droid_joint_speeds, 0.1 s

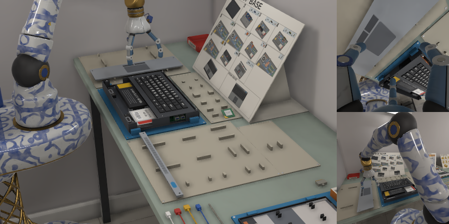R joints -42 27 -14 95 1 61 106, 471 222 69, 1 -11 -99, 22 -97 11, 128, tips 0 -72 147, 63 36 147, -62 36 147. Torso joints 448. Base. Camera -64 -1623 832, 29 84 -46, 94 -34 -3

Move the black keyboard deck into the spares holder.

[0.58, -0.32, 0.16, 0.45, -0.05, -0.23, -1.61, 0.16, 0.000, 0.013, 0.011, -0.049, -0.026, 0.009, 0.066, -0.039, 0.011, 0.000, 0.000, 0.000, 0.00]
